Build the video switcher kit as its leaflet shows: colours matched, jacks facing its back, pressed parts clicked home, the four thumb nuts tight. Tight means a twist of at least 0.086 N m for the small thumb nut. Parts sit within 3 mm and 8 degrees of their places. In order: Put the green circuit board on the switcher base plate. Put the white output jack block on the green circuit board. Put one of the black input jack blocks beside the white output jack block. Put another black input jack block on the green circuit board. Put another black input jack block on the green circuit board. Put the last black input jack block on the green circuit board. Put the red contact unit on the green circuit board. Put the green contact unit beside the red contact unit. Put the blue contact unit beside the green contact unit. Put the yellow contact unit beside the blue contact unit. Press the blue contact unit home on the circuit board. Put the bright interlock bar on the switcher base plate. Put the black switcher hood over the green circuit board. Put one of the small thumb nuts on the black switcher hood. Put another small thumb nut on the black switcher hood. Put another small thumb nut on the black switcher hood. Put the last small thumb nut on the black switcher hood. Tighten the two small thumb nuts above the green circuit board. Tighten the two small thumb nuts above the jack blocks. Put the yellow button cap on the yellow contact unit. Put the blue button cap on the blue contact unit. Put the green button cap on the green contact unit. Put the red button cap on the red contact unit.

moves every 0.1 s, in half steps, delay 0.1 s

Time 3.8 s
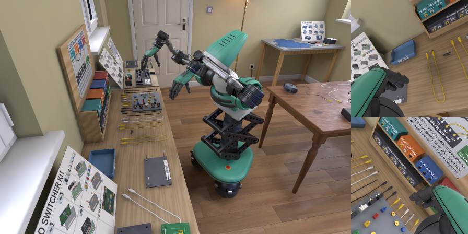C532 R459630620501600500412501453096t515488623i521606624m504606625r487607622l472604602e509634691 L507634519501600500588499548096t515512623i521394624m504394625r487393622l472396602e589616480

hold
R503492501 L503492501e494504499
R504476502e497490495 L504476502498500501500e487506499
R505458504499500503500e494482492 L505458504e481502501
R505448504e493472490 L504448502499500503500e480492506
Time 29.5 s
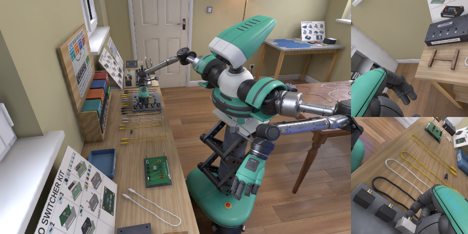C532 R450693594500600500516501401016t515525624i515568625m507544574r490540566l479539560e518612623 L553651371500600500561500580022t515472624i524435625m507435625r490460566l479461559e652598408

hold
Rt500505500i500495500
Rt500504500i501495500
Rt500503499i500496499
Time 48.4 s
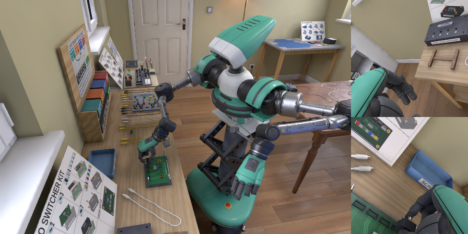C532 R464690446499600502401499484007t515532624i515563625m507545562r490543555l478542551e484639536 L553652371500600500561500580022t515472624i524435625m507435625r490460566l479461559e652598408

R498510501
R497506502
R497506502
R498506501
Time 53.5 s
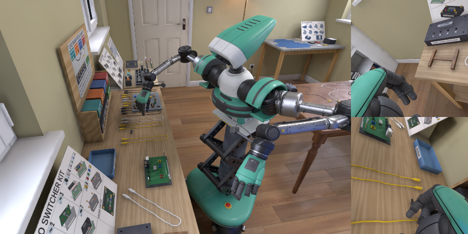C532 R453677546498600500464500407016t515525624i515569625m506543574r490540566l479539560e520608624 L553652371500600500561500580022t515472624i524435625m507435625r490460566l479461559e652598408

R515502609501466497500
R515502609501466497500
R515502609501466497500
R515504609503466498500
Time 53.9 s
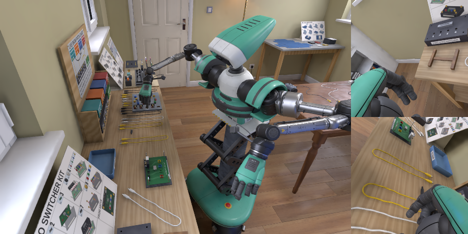C532 R457677572499600499490499400016t515525624i515569625m506543574r490540566l479539560e530606627 L553651371500600500561500580022t515472624i524435625m507435625r490460566l479461559e652598408

R515506606503466498500
R514520590502472496500
R511538568502478496500
R506548537502486496500
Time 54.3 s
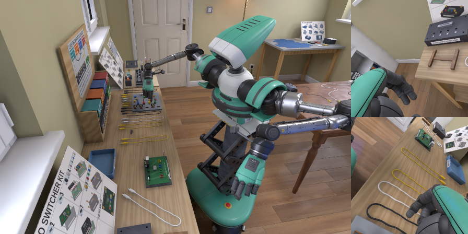C532 R459680592499600499511499401016t515525624i515569625m506543574r490540566l479539560e531606628 L553651371500600500561500580022t515472624i524435625m507435625r490460566l479461559e652598408

R502546513
R501528502
hold
hold
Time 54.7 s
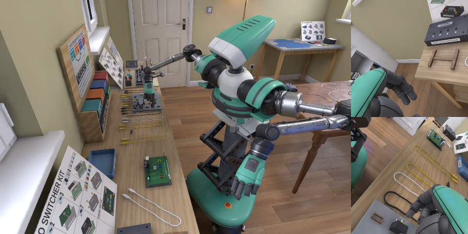C532 R460687596500600500515500401016t515525624i515569625m506543574r490540566l479539560e528608627 L553651371500600500561500580022t515472624i524435625m507435625r490460566l479461559e652598408

hold
R500512500
R502526499
R502528499
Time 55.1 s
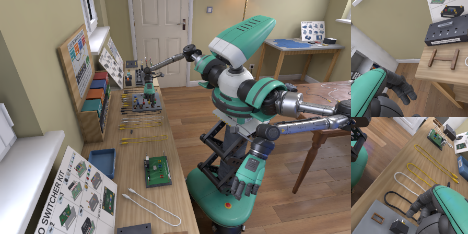C532 R460689596500600500516500401016t515525624i515569625m506543574r490540566l479539560e527608627 L553651371500600500561500580022t515472624i524435625m507435625r490460566l479461559e652598408

R501522502499500503500
R500512500
hold
hold
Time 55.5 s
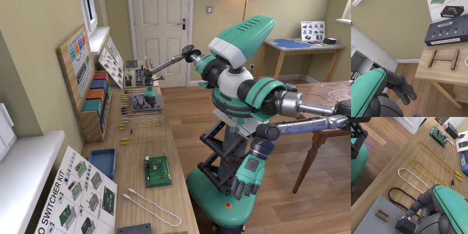C532 R460693595499600500515500401016t515525624i515569625m506543574r490540566l479539560e527608627 L553651371500600500561500580022t515472624i524435625m507435625r490460566l479461559e652598408

hold
Rt500505500i500495500
hold
Rt500505500i500495500
Rt500504500i500495500
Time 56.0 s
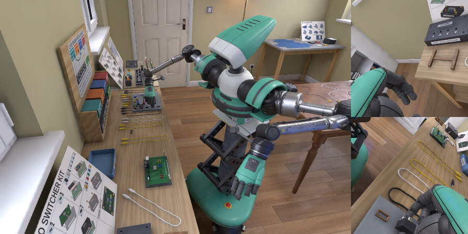C532 R460693595499600500515500401010t515529624i515565626m506543574r490540566l479539560e527608627 L553651371500600500561500580022t515472624i524435625m507435625r490460566l479461559e652598408

Rt500504500i500495500
Rt500501500i500498500
Rt500506498i501493498m500500499r500500499l500500499
Rt501511497i502488496m500500497r500500497l500500497
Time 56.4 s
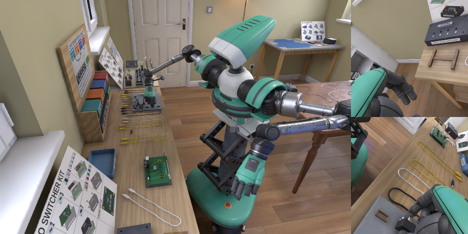C532 R460693595499600500515500401008t515530625i515564626m506543574r490540566l479539560e527608627 L553651371500600500561500580022t515472624i524435625m507435625r490460566l479461559e652598408

Rt501514496i502485495l501500497
Rm500500497r500500497
R501492502t501515495i502485495m500500497r500500497l501501497
R501480502m500500497
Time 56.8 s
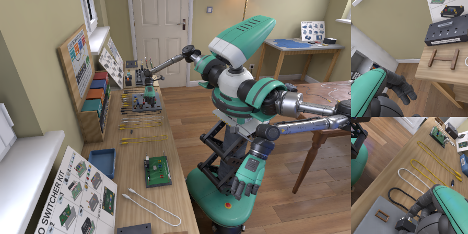C532 R460693595499600500515500401007t515531624i515562625m506543571r490540563l479539557e527608627 L553651371500600500561500580022t515472624i524435625m507435625r490460566l479461559e652598408

R500468500m500500497r500500497
R500462500t501514496m500500497r500500497l500500498
R500470500
R500484500m500500497r500501497l500501498
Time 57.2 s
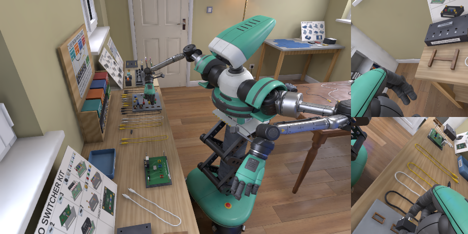C532 R460687596499600500515500401006t515531624i515562625m507544567r491540560l479540554e529607627 L553651371500600500561500580022t515472624i524435625m507435625r490460566l479461559e652598408

hold
hold
Rm500501498r499501499l500501499
R499486498
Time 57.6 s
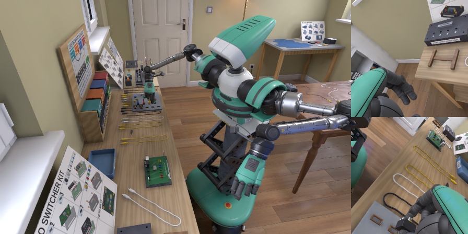C532 R460685596499600500515500401007t515531624i515562625m507544564r490541557l479541552e529607627 L553651371500600500561500580022t515472624i524435625m507435625r490460566l479461559e652598408

R501462497
R497450478500506500500r500501499
R494454446500516500500e512500504
R488468416499526498500
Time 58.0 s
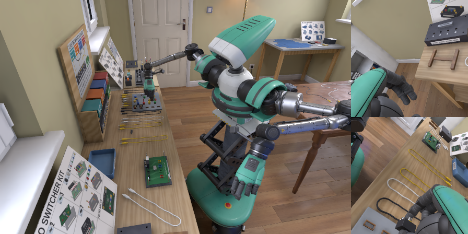C532 R460678592499600500512500401007t515531624i515562625m507545563r490542556l479541551e531606628 L553651371500600500561500580022t515472624i524435625m507435625r490460566l479461559e652598408

R487484400500530500500
R487498393500530500500
R487500390500532500500
R487500390498532501500
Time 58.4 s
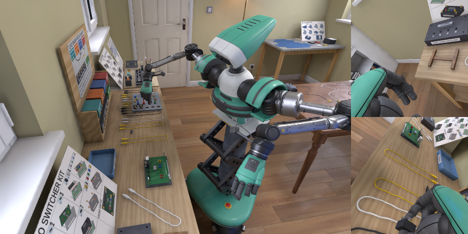C532 R457675568500600501488501401007t515531624i515562625m507545563r490542556l479541551e529606627 L553652371500600500561500580022t515472624i524435625m507435625r490460566l479461559e652598408

R487498390498532501500
R489498389498532501500
R489500389498532501500
R490500388498532501500
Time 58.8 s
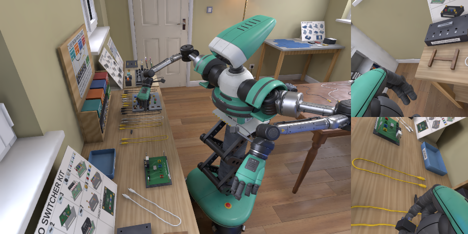C532 R454675548500600501468501405007t515531624i515562625m507545563r490542556l479541551e522607625 L553651371500600500561500580022t515472624i524435625m507435625r490460566l479461559e652598408

R493500388498532501500
R498500387499532503500
R500500388501532502500
R501498390500532500500
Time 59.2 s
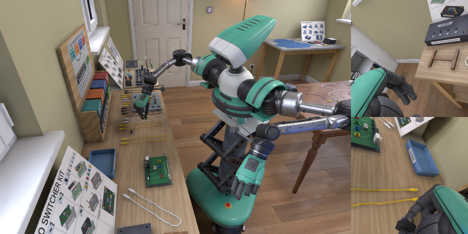C532 R453675525500600501447501415007t515531624i515562625m507545563r490542556l479541551e509613618 L553651371500600500561500580022t515472624i524435625m507435625r490460566l479461559e652598408

R503500388500532500500
R506500389499532503500e425542413
R509500389499532503500
R511500390501532502500
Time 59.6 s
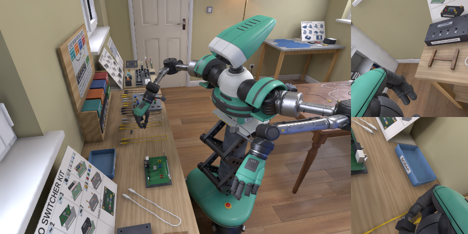C532 R454675499501600501427501432007t515531624i515562625m507545563r490542556l479541551e490625599 L553652371500600500561500580022t515472624i524435625m507435625r490460566l479461559e652598408

R516500389500532500500
R519500390500532500500
R520500391501532502500e463524370
R520500391501532502500e476516366
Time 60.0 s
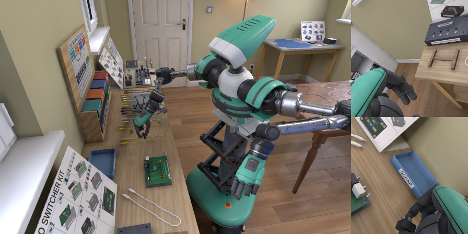C532 R457675478501600501415502448007t515531624i515562625m507545563r490542556l479541551e482631580 L553651371500600500561500580022t515472624i524435625m507435625r490460566l479461559e652598408

R520500391500532500500e489512364
R520500391500532500500e500508364
R523502392501530502500e513504364
R521508400501528502500e524502376
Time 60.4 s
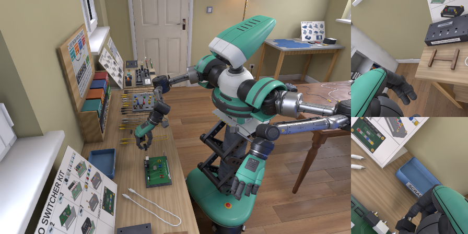C532 R462676453502600502404502472007t515531624i515562625m507545563r490542556l479541551e480634544 L553652371500600500561500580022t515472624i524435625m507435625r490460566l479461559e652598408

R517522415500526500500
R512538443500518500500
R505546472
R500538493
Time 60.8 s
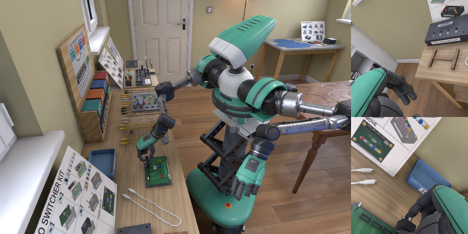C532 R464681440502600502401502485007t515531624i515562625m507545563r490542556l479541551e485635529 L553652371500600500561500580022t515472624i524435625m507435625r490460566l479461559e652598408

hold
R501504502
hold
hold
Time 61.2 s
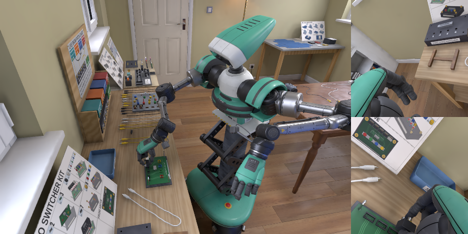C532 R464685439501600502401502485007t515531624i515562625m507545563r490542556l479541551e486637529 L553651371500600500561500580022t515472624i524435625m507435625r490460566l479461559e652598408

hold
R499512503
R502522503
R504526502
R503522498
